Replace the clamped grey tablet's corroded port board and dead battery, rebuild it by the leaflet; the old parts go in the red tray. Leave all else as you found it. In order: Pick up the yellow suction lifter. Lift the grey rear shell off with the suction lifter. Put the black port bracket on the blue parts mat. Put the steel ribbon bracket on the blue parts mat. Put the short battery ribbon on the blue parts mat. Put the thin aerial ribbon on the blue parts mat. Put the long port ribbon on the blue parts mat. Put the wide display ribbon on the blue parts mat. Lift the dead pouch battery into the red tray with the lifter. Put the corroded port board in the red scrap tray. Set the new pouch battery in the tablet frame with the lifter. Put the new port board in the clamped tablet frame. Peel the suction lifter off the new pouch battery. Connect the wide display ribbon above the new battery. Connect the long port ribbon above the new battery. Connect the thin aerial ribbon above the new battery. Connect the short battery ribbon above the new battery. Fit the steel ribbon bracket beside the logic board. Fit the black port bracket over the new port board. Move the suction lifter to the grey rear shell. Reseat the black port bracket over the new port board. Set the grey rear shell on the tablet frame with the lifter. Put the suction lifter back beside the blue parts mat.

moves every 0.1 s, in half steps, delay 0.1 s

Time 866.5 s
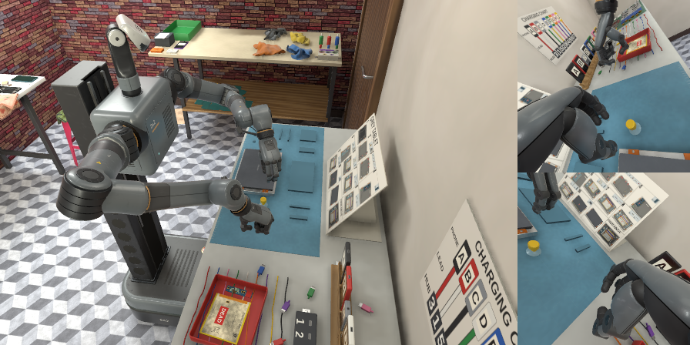C541 R496711428487599503598512517013t517526608i526566609m506544575r487540567e410621376 L507707489502600494463506593038t517480623i526426625m506426625r487460567e461681594

done
